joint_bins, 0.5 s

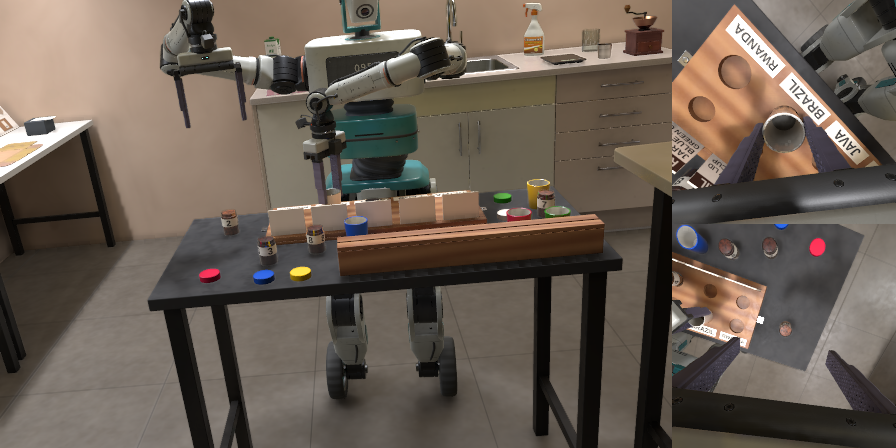R joints 126 64 -96 98 111 -114 22, 400 -360 320, 0 0 -100, 28 -96 0, 128. L joints 101 -8 -105 97 99 -72 -18, 304 -107 65, 0 0 -100, -86 51 0, 57. Torso joints 357. Base. Camera 1987 126 642, -92 -12 -36, -9 99 -10

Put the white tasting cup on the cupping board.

128 128 128 128 128 128 128 255 127 128 128 128 128 128 128 148 128 128 128 128
